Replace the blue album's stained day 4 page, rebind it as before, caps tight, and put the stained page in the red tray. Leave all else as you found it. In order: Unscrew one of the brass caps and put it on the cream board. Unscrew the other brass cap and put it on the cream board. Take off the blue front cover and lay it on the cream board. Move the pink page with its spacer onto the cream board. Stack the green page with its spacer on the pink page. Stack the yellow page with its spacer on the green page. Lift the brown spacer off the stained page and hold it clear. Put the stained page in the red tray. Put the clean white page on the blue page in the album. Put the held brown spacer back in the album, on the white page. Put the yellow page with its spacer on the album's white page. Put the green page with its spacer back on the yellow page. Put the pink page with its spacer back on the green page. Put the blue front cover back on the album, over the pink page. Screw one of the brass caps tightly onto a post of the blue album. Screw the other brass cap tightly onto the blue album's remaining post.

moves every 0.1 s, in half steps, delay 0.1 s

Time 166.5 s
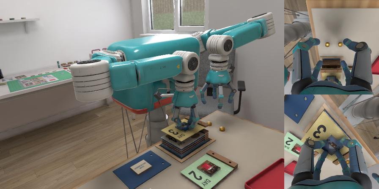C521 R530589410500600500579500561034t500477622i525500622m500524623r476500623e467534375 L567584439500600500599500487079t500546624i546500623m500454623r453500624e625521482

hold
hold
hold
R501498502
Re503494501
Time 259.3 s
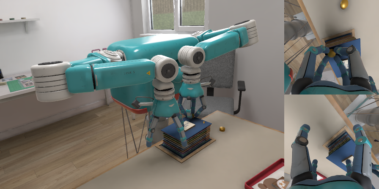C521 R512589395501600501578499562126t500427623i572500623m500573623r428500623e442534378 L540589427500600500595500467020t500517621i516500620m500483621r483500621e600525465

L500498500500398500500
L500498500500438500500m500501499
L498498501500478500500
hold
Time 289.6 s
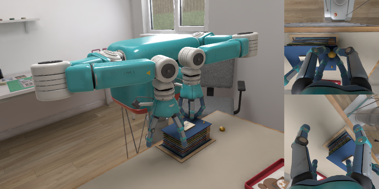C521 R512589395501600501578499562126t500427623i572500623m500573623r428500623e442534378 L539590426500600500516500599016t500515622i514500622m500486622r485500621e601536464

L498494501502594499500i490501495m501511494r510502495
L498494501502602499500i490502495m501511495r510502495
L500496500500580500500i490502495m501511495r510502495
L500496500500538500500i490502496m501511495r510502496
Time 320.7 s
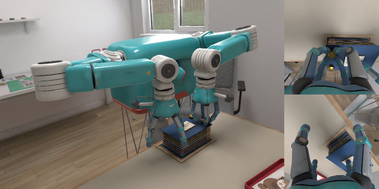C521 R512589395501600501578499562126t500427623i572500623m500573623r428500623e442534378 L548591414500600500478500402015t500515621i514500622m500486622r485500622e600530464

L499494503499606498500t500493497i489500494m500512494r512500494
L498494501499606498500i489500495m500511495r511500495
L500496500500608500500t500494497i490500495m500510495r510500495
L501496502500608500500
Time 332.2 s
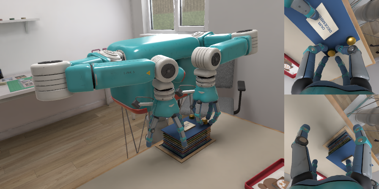C521 R512589395501600501578499562126t500427623i572500623m500573623r428500623e442534378 L548589414500600500422500563031t500522623i522500623m500478623r478500623e601534464

L498496501498392501500
L500496500498392501500
L498498501500392500500
L498498501500390500500
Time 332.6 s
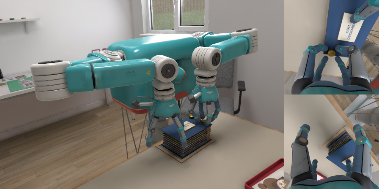C521 R512589395501600500578499562126t500427623i572500623m500573623r428500623e442534378 L548589414500600500401500486031t500522623i522500623m500478623r478500623e601533464

L498498501498392501500
L501498502498392501500
L499498503500390500500
L498498501500392500500
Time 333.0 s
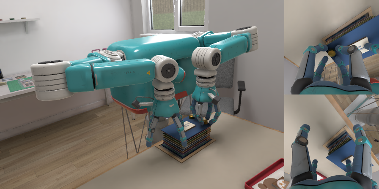C521 R512589395501600500578499562126t500427623i572500623m500573623r428500623e442534378 L548589414500600500443500418031t500522623i522500623m500478623r478500623e601531464

L498496501498392501500
L500496500498392501500
L500498500501392502500
L498498501501392502500
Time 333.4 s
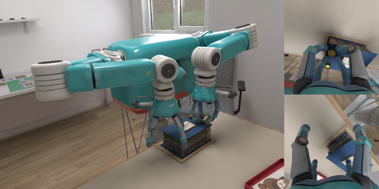C521 R512589395501600500578499562126t500427623i572500623m500573623r428500623e442534378 L548589414500600500521500402031t500522623i522500623m500478623r478500623e600529464

Rm500495501 L498496501500390500500
L498496501500390500500
L499498503498392501500
L500498500498392501500
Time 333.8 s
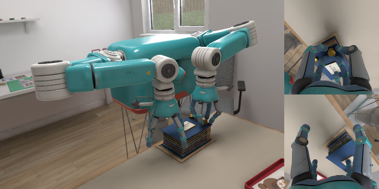C521 R512589395501600500578499562126t500427623i572500623m500572623r428500623e442534378 L548589414500600500586500449031t500522623i522500623m500478623r478500623e599526465

L500498500500392500500
Rm500496502 L498498501501392502500
L498496501500398500500
L501496502500438500500
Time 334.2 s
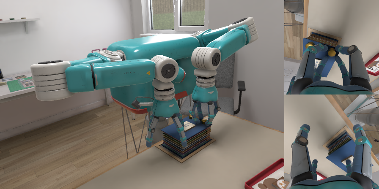C521 R512589395501600500578499562126t500427623i572500623m500573623r428500623e442534378 L548589414500600500596500528031t500522623i522500623m500478623r478500623e598523465

L498498501500478500500
L498498501500496500500
Rm500495502
hold
hold
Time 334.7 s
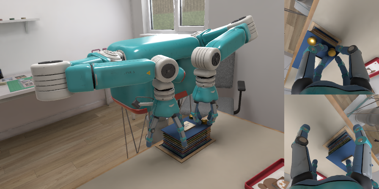C521 R512589395501600500578499562126t500427623i572500623m500573623r428500623e442534378 L548589414500600500589500545031t500522623i522500623m500478623r478500623e598522465

hold
L501500502
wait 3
L499500503500504500500t500496500i495500500m500505500r504500500
Rm500496503 L500502504500506500500
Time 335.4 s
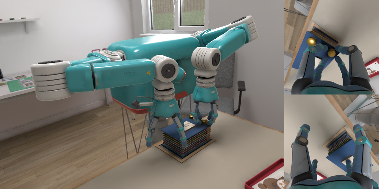C521 R512589395501600500578499562126t500427623i572500623m500573623r428500623e442534378 L548590415500600500589500545031t500522623i522500623m500478623r478500623e598522465

L502500504500508500500t500496500i495500500m500505500r504500500
L501498502500512500500t500496500i495500500m500505500r504500500
Rm500495502 L500498500500522500500t500496500i496500500r504500500
L500500500500536500500t500499500i498500499m500503499r502500500
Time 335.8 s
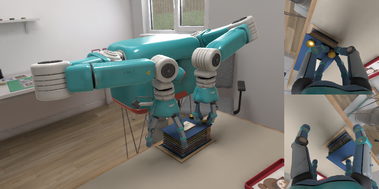C521 R512589395501600500578499562126t500427623i572500623m500573624r428500623e442534379 L549590415500600500592500539022t500518623i517500623m500482624r482500623e599523465

Rm500495501 L498500501500566500500t500497498i492500496m500509495r507500496
L499498503499592498500t500492495i486500492m500516491r514500492
Rm500496501 L499498503499604498500t500489494i483500490m500519489r518500490
Rm500496501 L501496502502606499500t500493496i487500493m500515492r514500493
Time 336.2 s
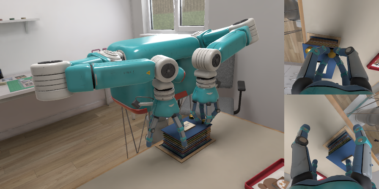C521 R512589395501600501578499562126t500427623i572500623m500573624r428500623e442534379 L548590415500600500600500493016t500515622i514500622m500485623r484500622e599525465

L498496501502606499500t500492496i485500492m500516491r515500492
Rm500495501 L498496501500608500500t500493496i487500493m500514492r513500493
L499496503500608500500t500495498i490500495m500511495r510500495
L501496502499606498500t500494497i488500494m500513493r512500494
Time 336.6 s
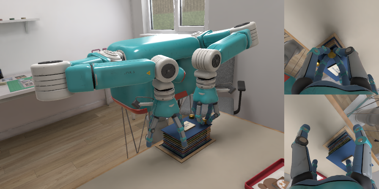C521 R512589395501600501578499562126t500427623i572500623m500573623r428500623e442534378 L548591415500600500563500423015t500514621i513500622m500486622r485500622e600528465

L500496500499606498500t500495498i490500495m500511495r511500495
Rm500495502 L498496501500606500500t500495497m500511494
L499496503500608500500
L499496503500608500500
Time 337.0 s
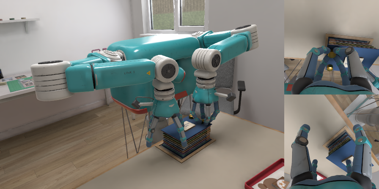C521 R512589395501600500578499562126t500427623i572500623m500573622r428500623e442534378 L548591415500600500488500401016t500515622i514500622m500485622r484500622e601530464

Rm500495503 L499496503501606497500t500493497i489500494m500512494
L501496502501606497500t500492496i487500493m500514493r513500493
Rm500494503 L501496502500606500500t500491495i485500491m500515492r515500492
L501496502500606500500t500490495i484500491m500516491r516500491
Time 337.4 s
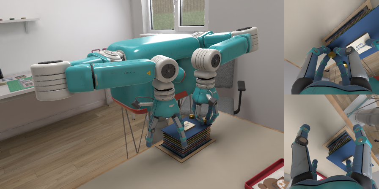C521 R512589395501600501578499562126t500427623i572500623m500574623r428500623e442534378 L548591415500600500420500441016t500515622i514500622m500486622r485500622e601532464

L501496502501606497500
L501496502501606497500
L501494502500606500500r515501492
Rm500494502 L502494504500608500500
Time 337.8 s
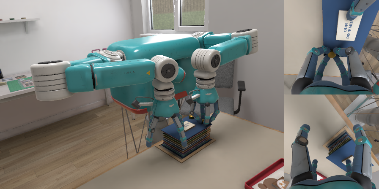C521 R512589395501600501578499562126t500427623i572500623m500573623r428500623e442534378 L548591415500600500401500517015t500514621i514500622m500486622r485500621e601533464

L502496504500606500500
L501496502501608497500i483501490r515501492
L501494502501608497500
Rm500494502 L503494501500606500500
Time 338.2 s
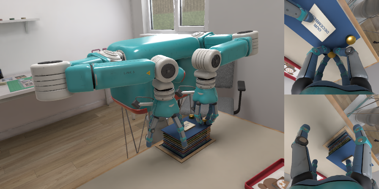C521 R512589395501600501578499562126t500427623i572500623m500573623r428500623e442534378 L548591415500600500445500583015t500514621i514500622m500486622r486500621e601535464

L503496501500606500500
L503494501499606498500
L503494501499606498500
L503496501501600497500
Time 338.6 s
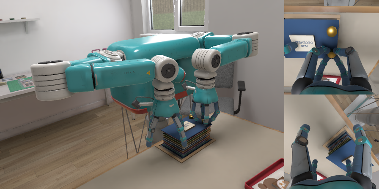C521 R512589395501600501578499562126t500427623i572500623m500573623r428500623e442534378 L548591415500600500522500598015t500514621i514500622m500486622r485500621e601536464

L503496501502562499500
L501494502500520500500i483501489r514501492
hold
hold
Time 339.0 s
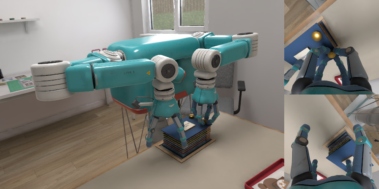C521 R512589395501600501578499562126t500427623i572500623m500573623r428500623e442534378 L548591415500600500565500576015t500514621i514500622m500486622r485500621e601536464

L503492501500496500500t500493497i487501493m501513494r511501495
L503490501500492500500t500498499i495500498m500504498r504500498
L501490502500484500500t500501500i501500500m500499500r499500500
L501492502500472500500t500502500i502500500m500498500r498500500
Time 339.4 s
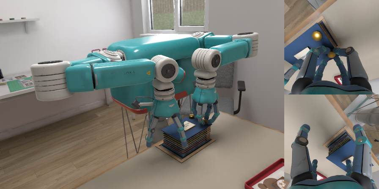C521 R512589395501600501578499562126t500427623i572500623m500573623r428500623e442534378 L548590415500600500563500578016t500514622i514500622m500485623r485500622e601536464

L501494502500438500500t500503500i503500500m500498500r497500500
L500496500500408500500t500503499m500498499
L500498500498396501500t500502500
L498498501498392501500
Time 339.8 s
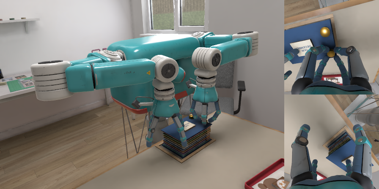C521 R512589395501600500578499562126t500427623i572500623m500573623r428500623e442534378 L549590415500600500524500597022t500517622i518500622m500482623r482500622e601535464

L498498501500392500500
L498498501500390500500
L498498501500390500500
L501496502500392500500t500501500i502500500m500498500r499500500
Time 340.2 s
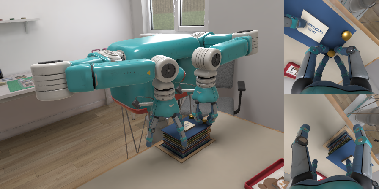C521 R512589395501600500578499562126t500427623i572500623m500573623r428500623e442534378 L548590415500600500445500584024t500518622i518500622m500481622r481500622e601534464

L500496500498392501500t500502500i503500500r498500500
L498498501498392501500
L498498501498392501500t500502501m500498501r498500501
L498498501500392500500t500502501i502500501r498500501
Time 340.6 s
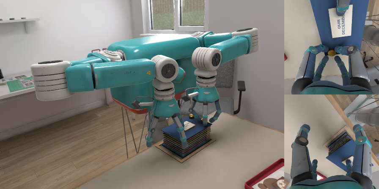C521 R513589395501600500578499562126t500427623i572500623m500573623r428500623e442534378 L549590415500600500400500507027t500520622i521500622m500479622r480500622e601532464

Rm500494503 L498498501501392502500t500502501
L498498501498390501500
L501496502498392501500i501500500
L499496503500392500500r499500500
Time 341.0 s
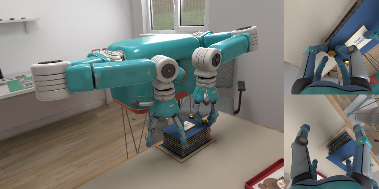C521 R512589395501600501578499562126t500427623i572500623m500573623r428500623e442534378 L548590415500600500420500440030t500522623i522500623m500478623r478500623e601531464

Rm500494502 L498498501500392500500
L497498499498390501500
L500498500498390501500
L501496502501392502500
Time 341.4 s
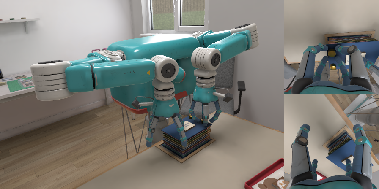C521 R512589395501600501578499562126t500427623i572500623m500572624r428500623e442534378 L548590415500600500490500400031t500522623i522500623m500478623r478500623e600528465

L498496501501392502500e497496499
L498498501500392500500
Rm500495501 L498498501500392500500
L500498500498392501500
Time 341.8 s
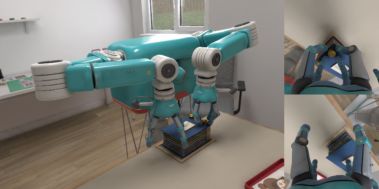C521 R513589395501600501578499562126t500427623i572500623m500572624r428500623e442533378 L548590415500600500566500425031t500522623i523500623m500478623r477500623e600527465

L500496500498390501500
L498496501500392500500
L498498501500392500500
Rm500495502 L498498501500400500500
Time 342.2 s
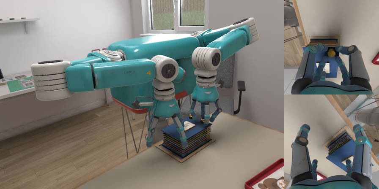C521 R512589395501600501578499562126t500427623i572500623m500573623r428500623e442534378 L548590415500600500600500498031t500522623i523500623m500478623r477500623e599523465

L498496501499438503500
L501498502500478500500
Rm500495503 L501498502500496500500
hold
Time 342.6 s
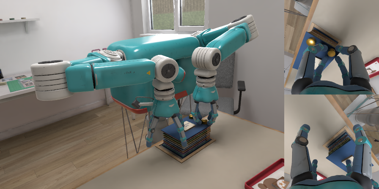C521 R512589395501600500578499562126t500427623i572500623m500573623r428500623e442534378 L549590415500600500590500544031t500522623i523500623m500478623r477500623e598521465

Lt500497500i496500500m500504500r504500500
Rm500494502 L499500503500504500500t500496500i495500500m500505500
L501502502500506500500t500496500i495500500m500505500r505500500
L501502502500508500500t500496500i495500500m500505500r505500500
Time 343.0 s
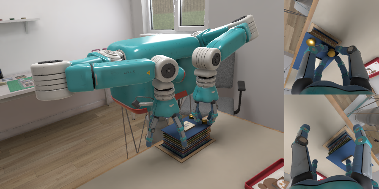C521 R512589395501600501578499562126t500427623i572500623m500573624r428500623e442533378 L549590415500600500590500544026t500520623i520500623m500480623r480500623e599522465

L499500503500512500500t500496500i495500500m500504500r505500500
L498498501500522500500t500499500i497500499m500504499r502500499
L501498502500538500500t500496498i492500496m500509495r508500496
L501500502501566497500t500492495i486500492m500516491r514500492
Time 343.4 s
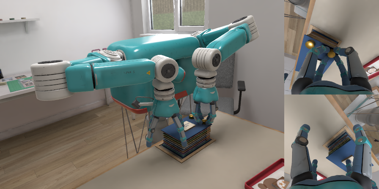C521 R512589395501600501578499562126t500427623i572500623m500573623r428500623e442533378 L549590415499600500594501534019t500516623i516500623m500483624r483500623e599522465

L501498502501594497500t500489494i483500490m500519489r518500490
L501496502500608500500t500491495
L501496502500610500500
L499496503499608498500
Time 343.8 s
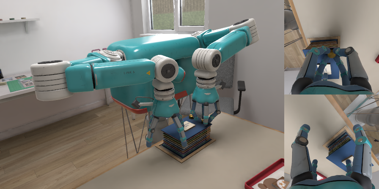C521 R512589395501600501578499562126t500427623i572500623m500573623r428500623e442534378 L549591415499600500596501471015t500514621i513500622m500485622r485500622e600525465

L499496503499610498500i486500492
L499496503501610497500r517500490
L499496503501610497500
L499496503500612500500
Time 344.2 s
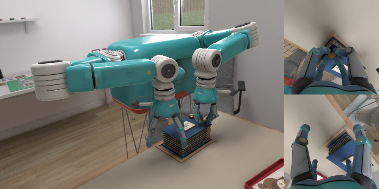C521 R512589395501600501578499562126t500427623i572500623m500573623r428500623e442533378 L549591415500600500544500410015t500514621i513500622m500485622r484500622e600528465

L500496504500602500500
L500496504500564500500
Lm500516491
hold
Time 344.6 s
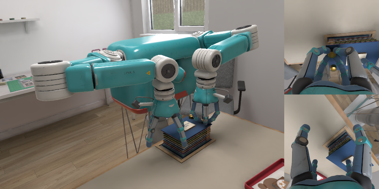C521 R512589395501600501578499562126t500427623i572500623m500573623r428500623e442533378 L548591415499600500476500403015t500515622i513500622m500486622r485500622e601530465

L502494504499500498500
L502494504499508498500
L501494502502544499500
Rm500494502 L501496502502586499500
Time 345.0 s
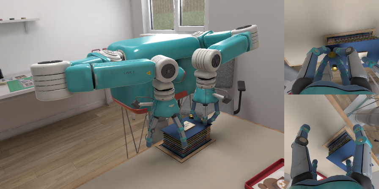C521 R512589395501600501578499562126t500427623i572500623m500573623r428500623e442533378 L549591415500600499472499404015t500515622i513500622m500486622r485500622e601530465

L501496502500606500500
L501494502499608498500m499515492
L501494502499608498500
L502496504501600497500
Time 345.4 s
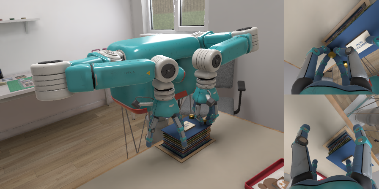C521 R512589395501600501578499562126t500427623i572500623m500573623r428500623e442534378 L548591415500600500415500447015t500515622i513500622m500486622r485500622e601532464

L502496504502564499500
L502494504500522500500
Rm500493503
hold
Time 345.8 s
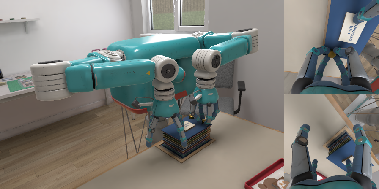C521 R512589395501600501578499562126t500427623i572500623m500573623r428500623e442534378 L548591415500600500400500493015t500515622i514500622m500486622r485500621e601533464

L501494502500506500500i484501491m499514492r516501491
L501494502500544500500i484501491m499514492r516501491
L501494502501586497500i485501491m499514492r516501491
L501494502501606497500i485501491m499514492r516501491
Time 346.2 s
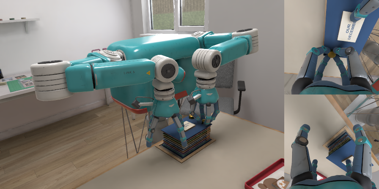C521 R512589395501600501578499562126t500427623i572500623m500573623r428500623e442533378 L548591415499600500400499507015t500515622i514500622m500486622r485500621e601533464

L501494502500608500500i484501491m499515492r516501491
L501494502500608500500i484502491m499515492r516502491
L501496502499602498500i484502491r516502491
L501496502499564498500i484502491r515502491
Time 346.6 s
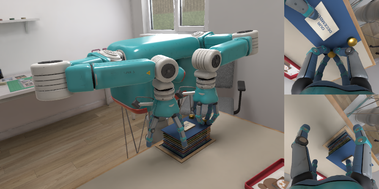C521 R512589395501600501578499562126t500427623i572500623m500573623r428500623e442533378 L548591415499600500436500577015t500515622i514500622m500486622r486500621e601534464

L501496502500522500500i484502491r516502491
Li484502491r515502492
Li484502491r515502492
Rm500494502 L501494502500506500500i484502491r515502492
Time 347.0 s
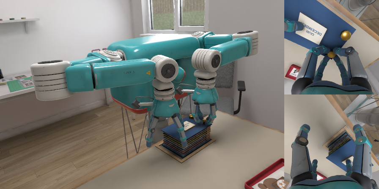C521 R512589395501600501578499562126t500427623i572500623m500573623r428500623e442533378 L548591415499600500460500592015t500514622i514500622m500486622r486500621e601535464

L501494502501542497500i484502491r515502491
L501496502501578497500i484502491r515502492
L501494502500594500500i484502491r515502492
L501494502500600500500t500490494i484502491r515502492
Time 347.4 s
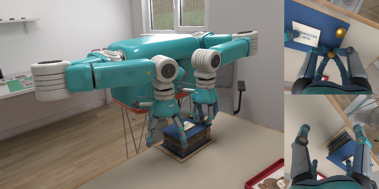C521 R512589395501600501578499562126t500427623i572500623m500573623r428500623e442533378 L548591415500600500489500599015t500514622i514500622m500486622r486500621e601535464

L499494503499602498500i483502490r514502492
L499494503499594498500i483502491r514502493
L499496503502558499500i482502490r513502493
L499496503500522500500t500491495i483502490r513502493
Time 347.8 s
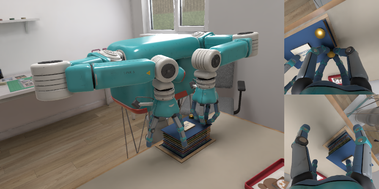C521 R512589395501600501578499562126t500427623i572500623m500573623r428500623e442533378 L548591415500600499557500582015t500514621i515500622m500485622r487500621e602536464

L499494503500506500500i483502490r513502493
Li483502490m501516491r513502493
Li481502489m501516491r513502493
Lt500493497i486502493m501512494r510502495
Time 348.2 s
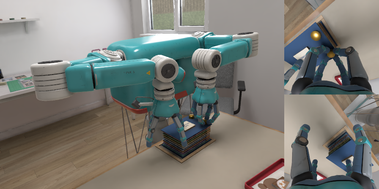C521 R512589395501600501578499562126t500427623i572500623m500573623r428500623e442533378 L548591415500600500565500576015t500514621i515500622m500485622r487500621e601536464

L499492503t500498499i495501498m500504498r503501498
Lt500501500i501500500m500499500r499500500
L499492503t500502500i502500500m500498500r498500500
L499492503500498500500t500503500i503500500m500498500r498500500
L498494501500488500500t500504500i504500500m500497500r497500500
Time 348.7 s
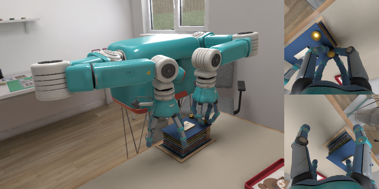C521 R512589395501600501578499562126t500427623i572500623m500573623r428500623e442533378 L548590415500600500565500576020t500516621i517500623m500482623r484500622e601535464

L498498501500472500500t500502500i503500500
L500498500500440500500t500502500i503500500m500497500r497500500
L500498500500408500500t500503501i503500500m500497500r496500501
L500498500498394501500t500504501m500497500r496500501
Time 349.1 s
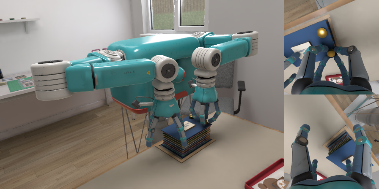C521 R512589395501600501578499562126t500427623i572500623m500573623r428500623e442533378 L548590415500600500536500593026t500519621i521500623m500479623r481500622e601535464

L498498501498392501500r496500501
L498498501500392500500t500502501
L498498501500394500500m500499500
L498498501498392501500t500501501
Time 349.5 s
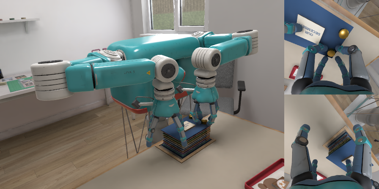C521 R512589395501600501578499562126t500427623i572500623m500573623r428500623e442533378 L548590415500600500448500585032t500523623i523500623m500477623r477500623e601533464

L501496502498398501500
L500496500501436502500
L498498501i501500501
L498498501500498500500
